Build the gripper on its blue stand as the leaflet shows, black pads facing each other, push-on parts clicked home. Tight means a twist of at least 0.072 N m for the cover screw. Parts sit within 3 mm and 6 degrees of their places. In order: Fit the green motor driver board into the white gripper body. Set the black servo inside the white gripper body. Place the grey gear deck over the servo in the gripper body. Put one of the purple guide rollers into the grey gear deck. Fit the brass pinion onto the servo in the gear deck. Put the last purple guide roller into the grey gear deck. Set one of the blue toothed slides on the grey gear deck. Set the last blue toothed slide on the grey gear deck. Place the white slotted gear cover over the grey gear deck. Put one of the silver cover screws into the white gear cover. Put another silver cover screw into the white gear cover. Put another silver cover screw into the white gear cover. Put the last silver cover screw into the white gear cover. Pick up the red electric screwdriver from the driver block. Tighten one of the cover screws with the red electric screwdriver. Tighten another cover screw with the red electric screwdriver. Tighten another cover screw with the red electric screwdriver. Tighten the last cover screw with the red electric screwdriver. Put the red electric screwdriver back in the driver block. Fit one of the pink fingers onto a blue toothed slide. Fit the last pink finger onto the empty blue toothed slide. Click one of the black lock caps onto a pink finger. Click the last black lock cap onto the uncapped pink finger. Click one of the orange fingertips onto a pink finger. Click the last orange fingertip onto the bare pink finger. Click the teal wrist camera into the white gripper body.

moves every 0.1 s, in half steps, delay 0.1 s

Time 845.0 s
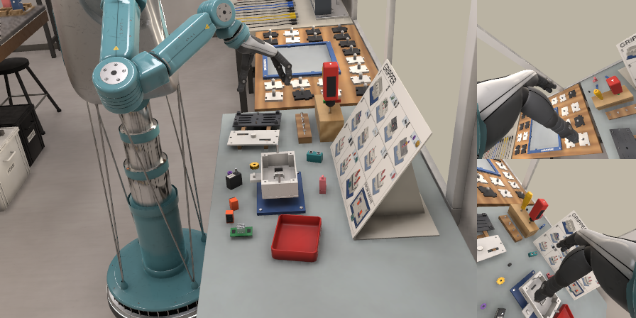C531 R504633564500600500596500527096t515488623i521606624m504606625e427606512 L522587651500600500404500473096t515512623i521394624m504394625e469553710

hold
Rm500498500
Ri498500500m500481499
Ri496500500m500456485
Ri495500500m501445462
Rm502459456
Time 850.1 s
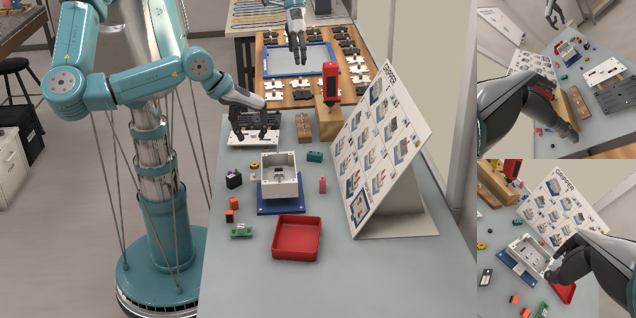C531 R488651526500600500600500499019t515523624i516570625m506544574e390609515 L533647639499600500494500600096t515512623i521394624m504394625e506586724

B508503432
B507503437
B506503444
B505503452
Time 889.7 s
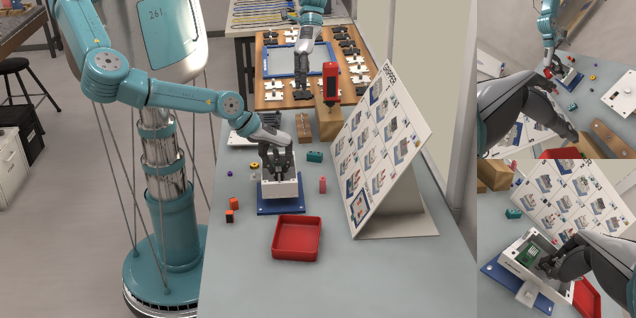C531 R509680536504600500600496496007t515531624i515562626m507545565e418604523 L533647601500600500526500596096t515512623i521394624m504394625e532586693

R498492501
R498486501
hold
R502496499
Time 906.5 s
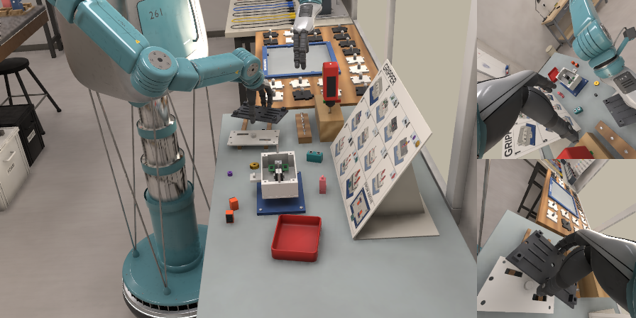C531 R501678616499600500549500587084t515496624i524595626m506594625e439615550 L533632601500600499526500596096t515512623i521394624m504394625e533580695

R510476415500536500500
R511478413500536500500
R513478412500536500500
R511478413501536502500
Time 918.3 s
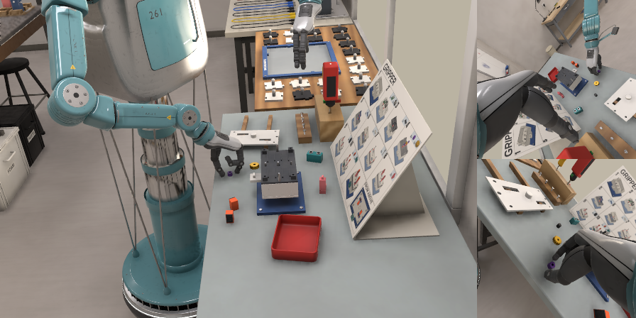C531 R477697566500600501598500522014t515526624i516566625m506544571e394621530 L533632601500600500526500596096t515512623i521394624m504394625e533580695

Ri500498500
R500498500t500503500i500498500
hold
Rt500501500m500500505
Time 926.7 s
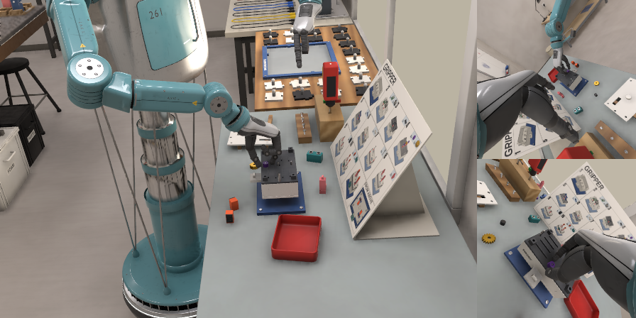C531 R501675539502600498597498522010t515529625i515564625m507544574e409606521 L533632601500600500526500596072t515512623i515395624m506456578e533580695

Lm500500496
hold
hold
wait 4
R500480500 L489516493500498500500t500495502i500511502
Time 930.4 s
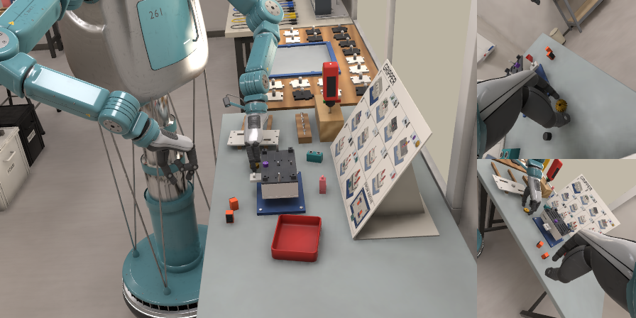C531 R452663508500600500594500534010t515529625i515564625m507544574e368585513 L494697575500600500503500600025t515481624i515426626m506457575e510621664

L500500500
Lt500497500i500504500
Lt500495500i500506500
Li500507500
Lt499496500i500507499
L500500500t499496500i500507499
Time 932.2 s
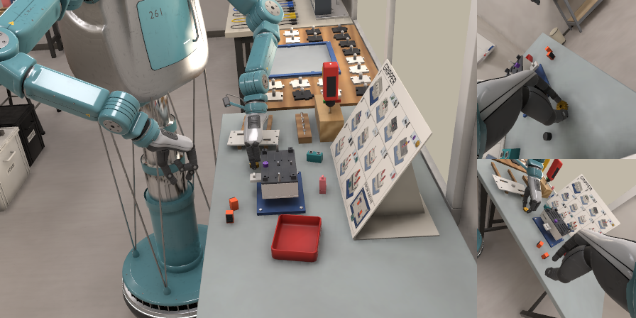C531 R452663508500600500594500534010t515529625i515564625m507544574e368585513 L493697575500600500503500600010t515473624i516439625m507456568e510620664

L502454499e521480506
L506432498501496502500e530472508
L508416493501494502500e531468505
L517408480499492502500
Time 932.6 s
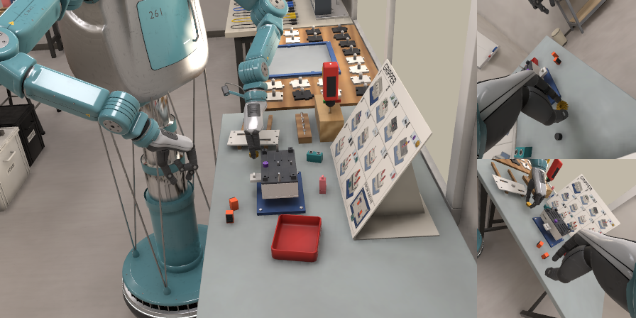C531 R452663508500600500594500534010t515529625i515564625m507544574e368585513 L495684574500600500501500600010t515473624i516439625m507456566e516615665

L524408463499492502500
L531422444501494502500
L536438426501494502500
L538460413500494500500
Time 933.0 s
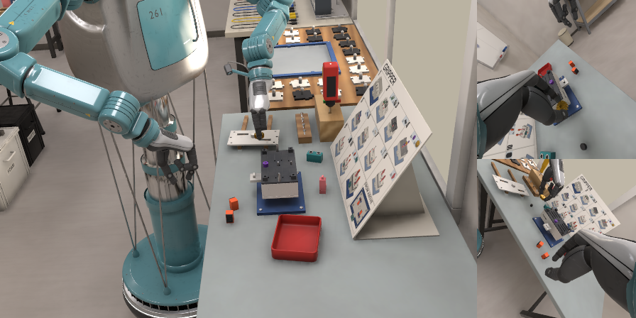C531 R452663508500600500594500534010t515529625i515564625m507544574e368585513 L501667563498600499495501600010t515472624i516439625m507456566e519608657

L537478409499494498500
L532496415499496498500
L527508425499496498500
L520518442
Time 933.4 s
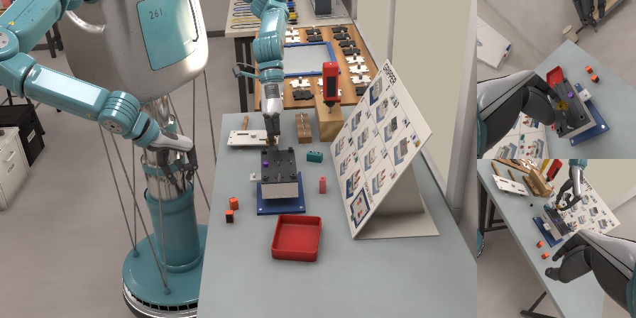C531 R452663508500600500594500534010t515529625i515564625m507544574e368585513 L507665545498600500492500600010t515472624i516439625m507456566e511603640

L512526459501498496500
L507530477
L503530491
L502520499
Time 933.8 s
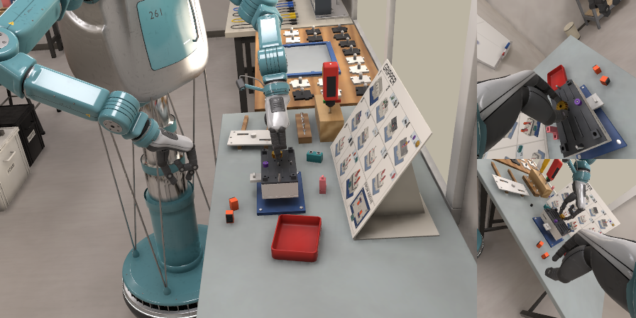C531 R452663508500600500594500534010t515529625i515564625m507544574e368585513 L509670539500600501491499600010t515472624i516439625m507456566e505603633

hold
hold
hold
L500504500498504499500
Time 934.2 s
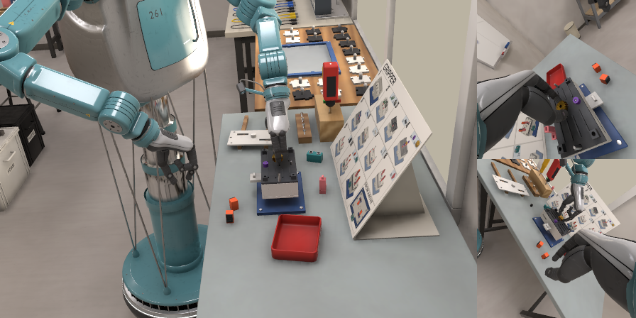C531 R452663508500600500594500534010t515529625i515564625m507544574e368585513 L509672539500600500491500600010t515472624i516439625m507456566e504604632

L502508499496506499500
L502506499498504499500
hold
hold
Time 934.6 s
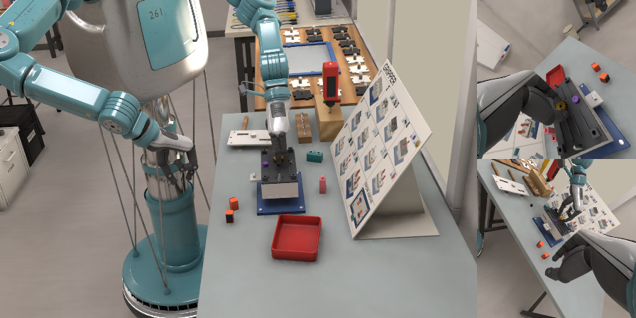C531 R452663508500600500594500534010t515529625i515564625m507544574e368585513 L509673538501600498494502600010t515472624i516439625m507456566e503605632

L500500500500502500500
L500502500501504502500
L500504500
L500506500
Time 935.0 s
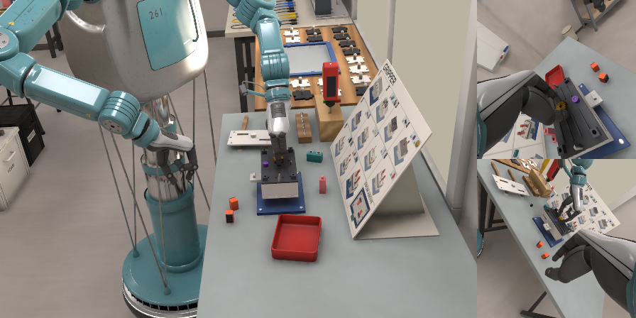C531 R452663508500600500594500534010t515529625i515564625m507544574e368585513 L509673538500600499496501600010t515472624i516439625m507456566e503605632

L500506500
L500504500
hold
hold
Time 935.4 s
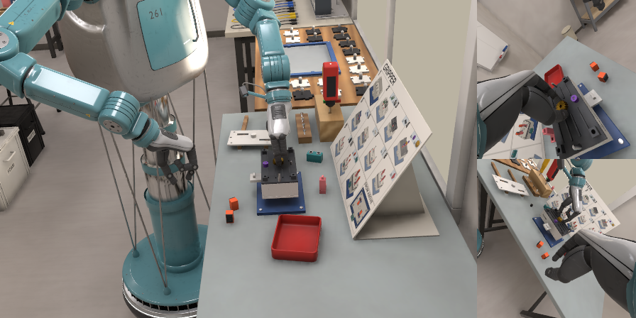C531 R452663508500600500594500534010t515529625i515564625m507544574e368585513 L509674539500600499496501600010t515472624i516439625m507456566e502605632

L499504498
L499508498
L500508500
L500506500t500495499i500504499
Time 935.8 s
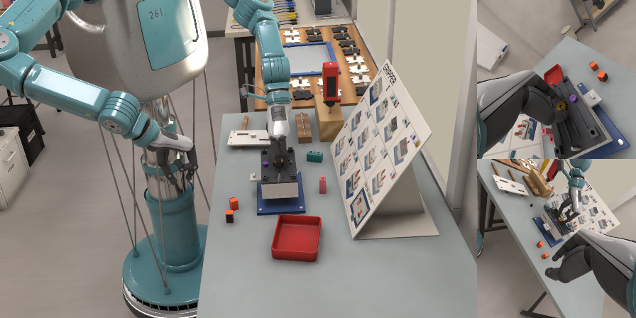C531 R452663508500600500594500534010t515529625i515564625m507544574e368585513 L509675538500600499496501600010t515472624i516439625m507456566e501605631

L500504500t500498500i500502500
Lt500501500i500499500
Li500499500
R500500500 Lt500502500i500498500
Lt500503500i500498500
Lt500506500i500493500m500500501
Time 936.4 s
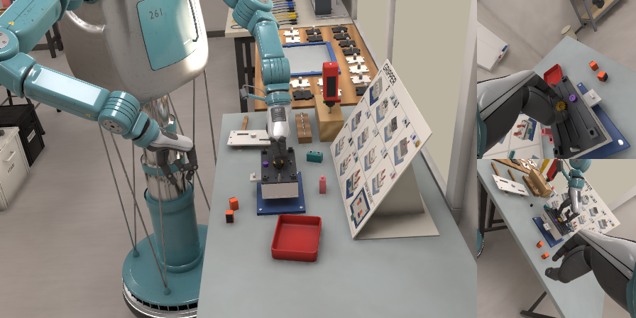C531 R452663508500600500594500534010t515529625i515564625m507544574e368585513 L509675538500600499496501600012t515474624i515437626m507456566e501605631

Lt501507500i500492499m500499503
Li500492499m500499504
Lt501505500i500496500m500500506
Li500500501
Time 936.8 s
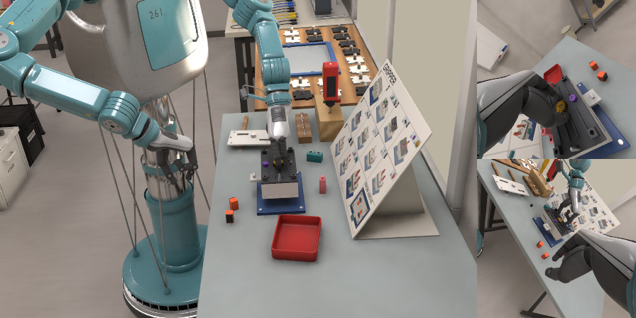C531 R452663508500600500594500534010t515529625i515564625m507544574e368585513 L509676538500600499496501600022t515479624i516428625m507456569e501605631

Lt500500501i499500501m500501504
Lt500498501i500501500
Lt500492500i500505499m500500499
Lt501492499i501506499m500500497
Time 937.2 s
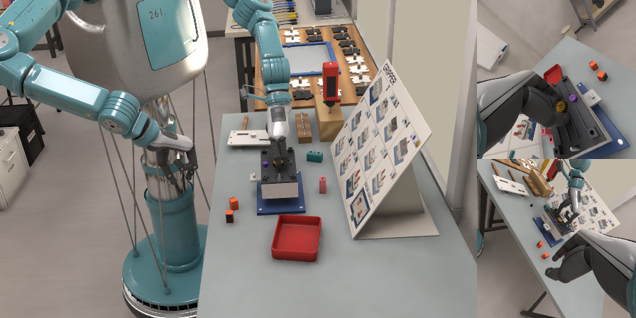C531 R452663508500600500594500534010t515529625i515564625m507544574e368585513 L509675538500600499496501600021t515479625i515429625m507457574e501605631

L502500499t501492499m500500497
L500482500t500501500i499498500m500500502
L501462502t500503500i499498500e529484512
L502458512t500502501
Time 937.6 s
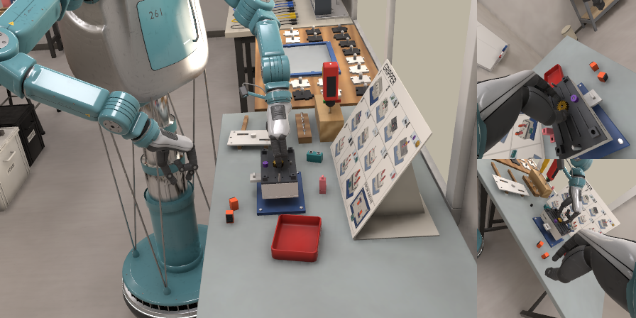C531 R452663508500600500594500534010t515529625i515564625m507544574e368585513 L509673538500600499496501600015t515474624i516432625m507457573e502605631

L502466527
L503476549500502500500t500499500
L506482574
L510488593
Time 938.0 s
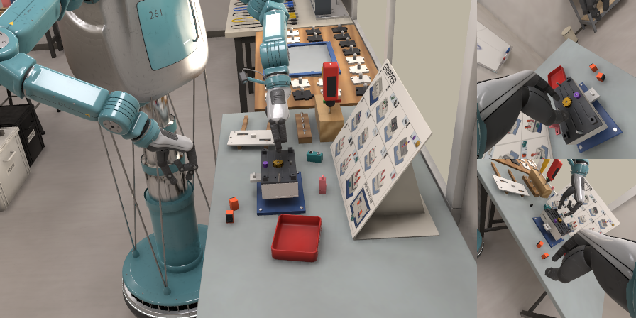C531 R452663508500600500594500534010t515529625i515564625m507544574e368585513 L510666546501600498496502600016t515475625i515431625m507457574e511603639

L511492603502502501500
L510496608
L508496608e534494605
L509498610501502502500e528490604
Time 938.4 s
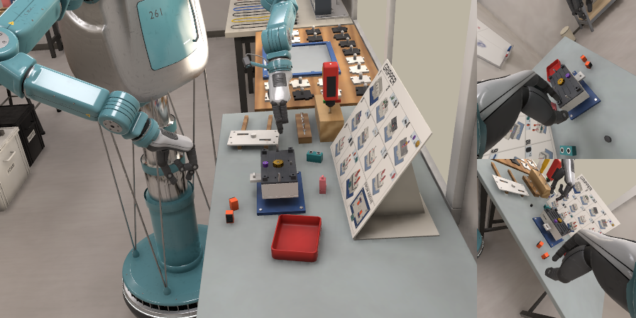C531 R452663508500600500594500534010t515529625i515564625m507544574e368585513 L513664571501600499497501600016t515474624i515431625m507457574e524604666

L511500610e518488605
L511500610e509484604
L510500608502502501500
L508502608
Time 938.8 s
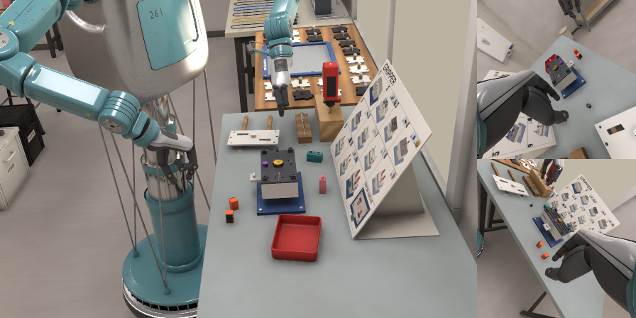C531 R452663508500600500594500534010t515529625i515564625m507544574e368585513 L515664592501600499498501600016t515474624i515431625m507457574e527602683

L508500608
L511500610501502502500
L510500608
L508500602
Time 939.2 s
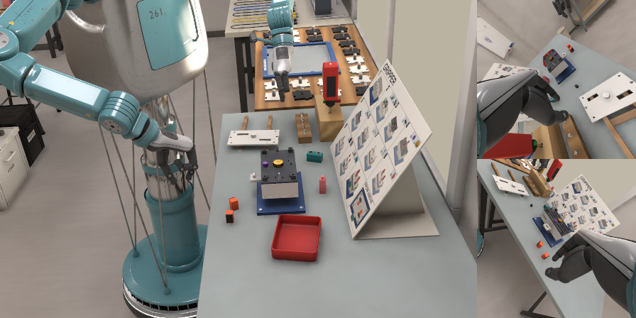C531 R452663508500600500594500534010t515529625i515564625m507544574e368585513 L518664615500600499499501600016t515474624i515431625m507457574e525596706

L508498594
L508498581502502501500
L506498567
L505498549
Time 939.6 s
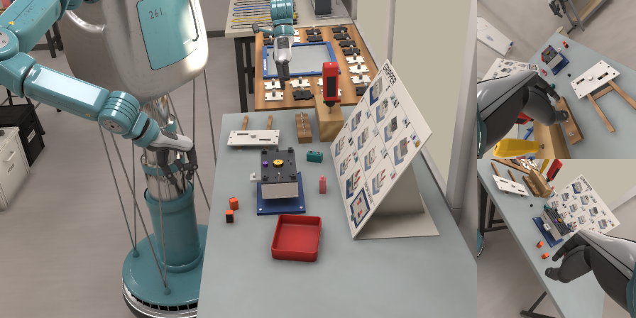C531 R452663508500600500594500534010t515529625i515564625m507544574e368585513 L520663636500600500500500600016t515474624i515431625m507457574e519585725

L502500535500500500500
L501500518
hold
L502500499
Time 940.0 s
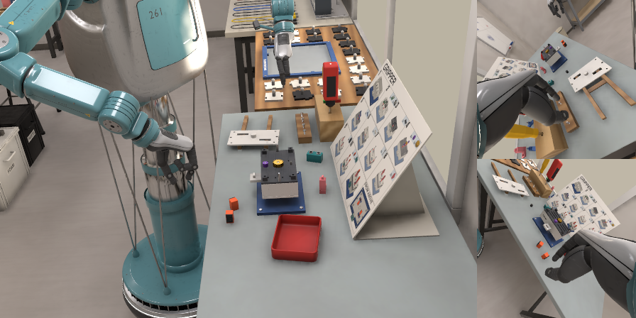C531 R452663508500600500594500534010t515529625i515564625m507544574e368585513 L520663640500600500500500600016t515474624i515431625m507457574e517583728

hold
L500500500 B500500499
B503495489
B508488472
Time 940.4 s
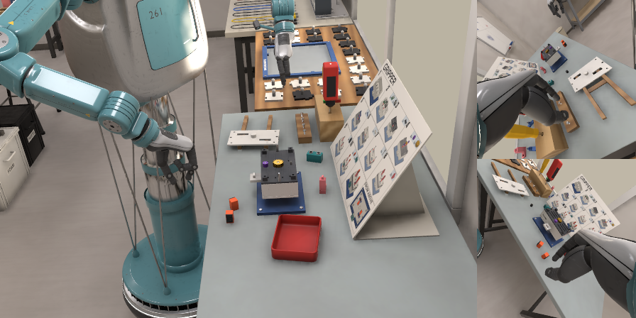C531 R451663508500600500595500532010t515529625i515564625m507544574e366585513 L521663639500600499502501600016t515474624i515431625m507457574e518583726

B512481456
B514477447
B514477447
B511482457
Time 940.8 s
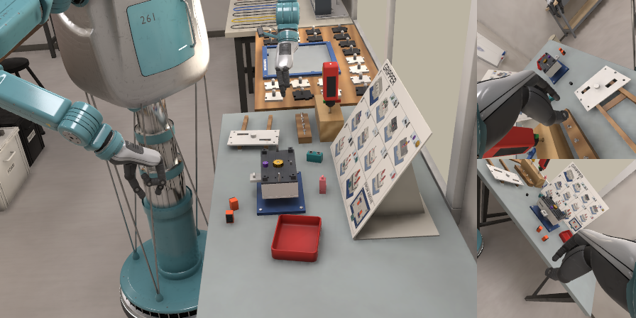C531 R430663492500600500598500518010t515529625i515564625m507544574e347585511 L518663612500600500516500599016t515474624i515431625m507457574e529583700

B507489475
B504497489
B507502486
B514505470
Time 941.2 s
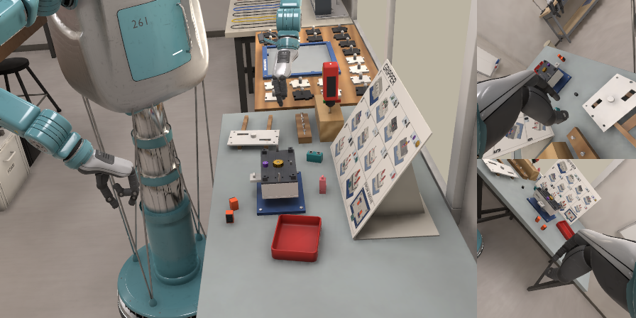C531 R422663488501600500599500512010t515529625i515564625m507544574e341585511 L518663602500600500522500597016t515474624i515431625m507457574e534583689

B523506453
B529506442
B532506436
B532506436
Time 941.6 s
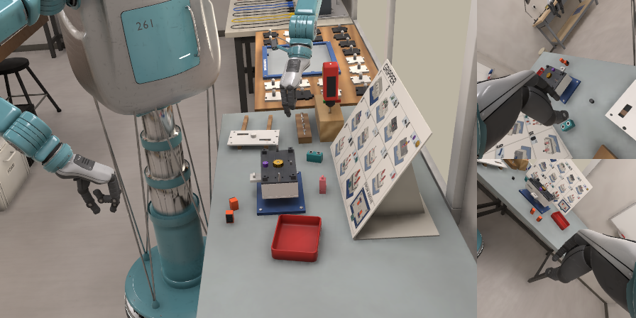C531 R409663482500600500600500495010t515529625i515564625m507544574e333585518 L523663578500600500538500592016t515474624i515431625m507457574e553583661

B529506441
B524505452
B517503467
B508502484
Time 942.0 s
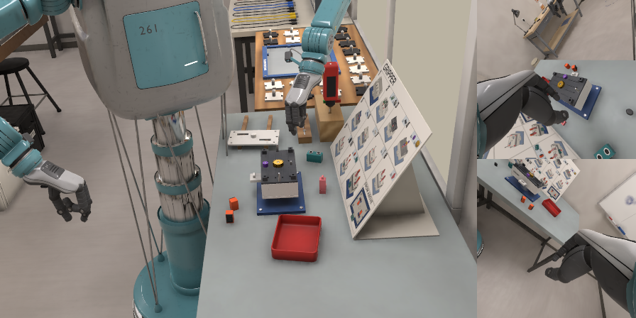C531 R397663477500600500598500480010t515529625i515564625m507544574e327585525 L524663555500600500552500586016t515474624i515431625m507457574e566583633

hold
hold
hold
hold
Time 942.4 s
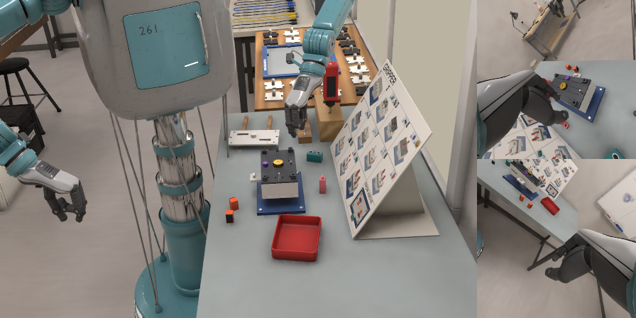C531 R397663478500600500598500480010t515529625i515564625m507544574e327585526 L524663555500600500552500585016t515474624i515431625m507457574e566583632

hold
hold
hold
hold
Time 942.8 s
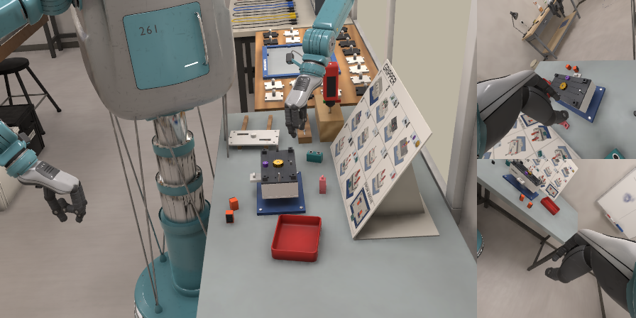C531 R397663478500600500598500480010t515529625i515564625m507544574e327585526 L524663555500600500552500585016t515474624i515431625m507457574e566583632

Le496512507
Le492522515
Le492522515
Le491520513
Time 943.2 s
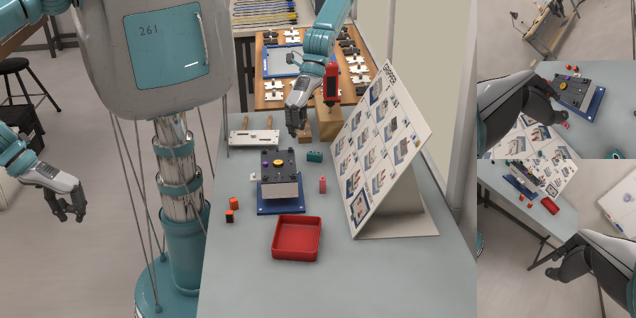C531 R397663478500600500598500480010t515529625i515564625m507544574e327585526 L524663555500600500552500585016t515474624i515431625m507457574e565585634

Le491522513
Le490524514
Le490524514
Le488526514
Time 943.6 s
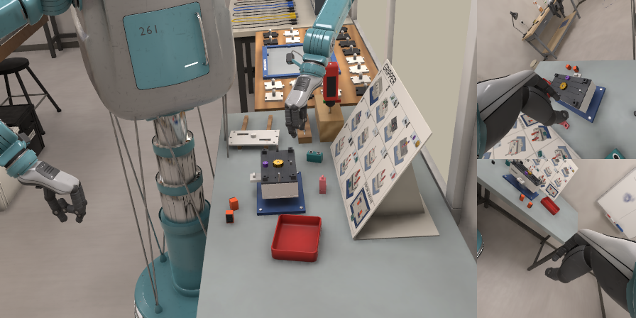C531 R397663478500600500598500480010t515529625i515564625m507544574e327585526 L524663555500600500552500585016t515474624i515431625m507457574e563591637

Le484532515
Le482534516
Le479536515
Le476542516
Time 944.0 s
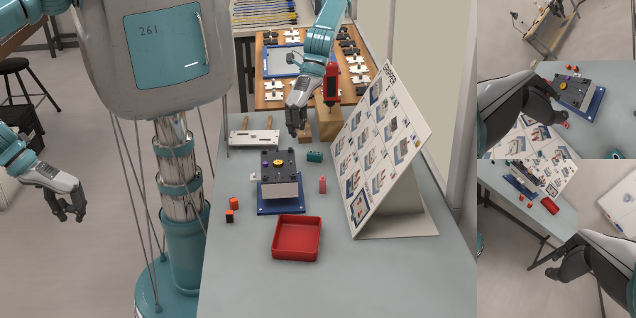C531 R397663478500600500598500480010t515529625i515564625m507544574e327585526 L524663555500600500552500585016t515474624i515431625m507457574e559598641

Le469548516
Le465552515
Le460554512
L503486503500502500500e476530510
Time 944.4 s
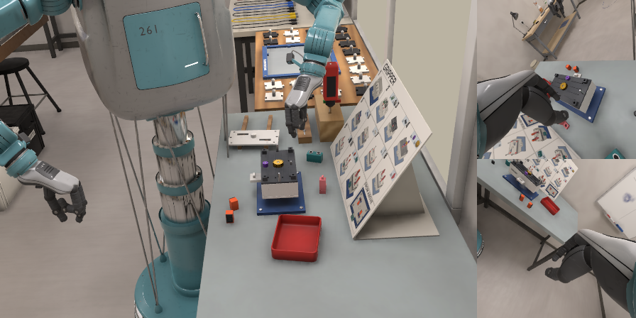C531 R397663478500600500598500480010t515529625i515564625m507544574e327585526 L524663555500600500552501585016t515474624i515431625m507457574e552609644

L509466510500506500500e501490510
L519444519500510500500
L527430527499512502500
L539428538499514504500e533414532
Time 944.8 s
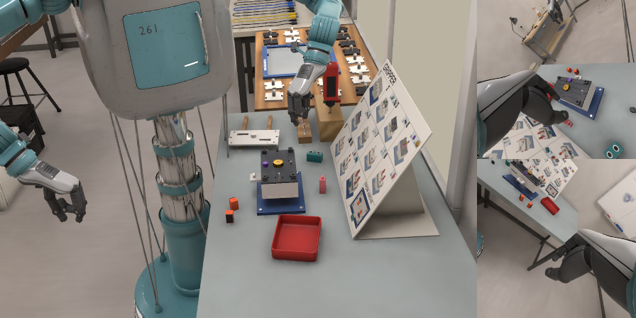C531 R397663478500600500598500480010t515529625i515564625m507544574e327585526 L527652559499600499558501582016t515474624i515431625m507457574e555601648

L550432547499518504500e514430540
L561450556501518502500e491470545
L571472566501518502500
L573500574501516504500
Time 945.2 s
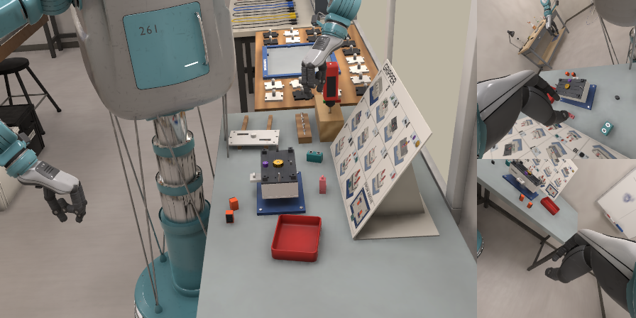C531 R397663478500600500598500480010t515529625i515564625m507544574e327585526 L540641570497600498568503574016t515474624i515431625m507457574e555593657

L573522574501516504500
L568540571501514502500
L562552571501510502500
L555564569502506501500
